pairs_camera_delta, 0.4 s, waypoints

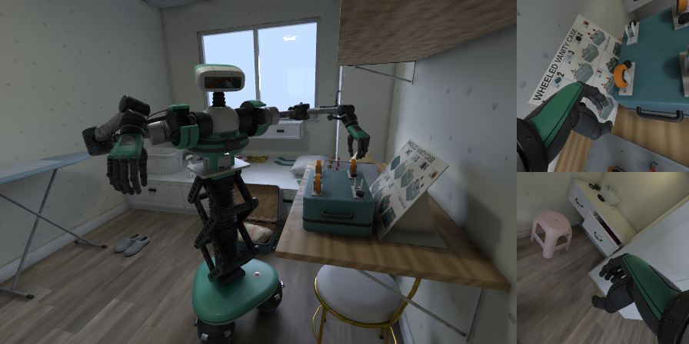R -314 36 655, 5 95 30, 7 30 -95, 42, tips 15 18 125, 21 75 125, 4 76 125, -12 76 122, -28 78 109. L 442 -76 1128, 3 95 30, -36 -27 89, 31, tips 15 -24 124, 24 -70 125, 7 -70 125, -10 -40 66, -21 -39 59. Base. Camera 1336, -4 -95 -30

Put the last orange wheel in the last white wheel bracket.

R: position x=+0 y=+0 z=+0 grip=+1 thumb thumb_x=+0 thumb_y=+0 thumb_z=-1 index index_x=+0 index_y=+0 index_z=+0 middle middle_x=+0 middle_y=+0 middle_z=+0 ring ring_x=+0 ring_y=+0 ring_z=+0 little little_x=+0 little_y=+0 little_z=+0 | L: position x=+54 y=+25 z=+79 rotation rx=+0.4 ry=+25.1 rz=+7.9 grip=-1 thumb thumb_x=+0 thumb_y=+0 thumb_z=+0 middle middle_x=+0 middle_y=+0 middle_z=+0 ring ring_x=+0 ring_y=+0 ring_z=+0 little little_x=+1 little_y=+0 little_z=-1
